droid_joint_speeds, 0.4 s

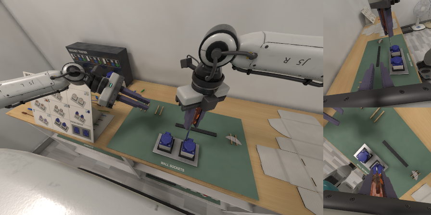R joints 103 16 -91 101 -77 90 49, 387 -10 217, -1 -1 -100, 59 -80 0, 25. L joints 47 81 -53 117 -54 48 -69, 430 187 216, 26 -79 -55, -96 -18 -19, 20. Torso joints 378. Base. Camera 144 24 546, 64 21 -74, 31 -95 0

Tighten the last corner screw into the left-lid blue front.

[0.15, -0.01, -0.16, 0.00, 0.11, -0.14, 2.23, 1.00, 0.00, 0.00, 0.00, 0.00, 0.00, 0.00, 0.00, 0.84, -0.001, 0.000, 0.000, 0.000]
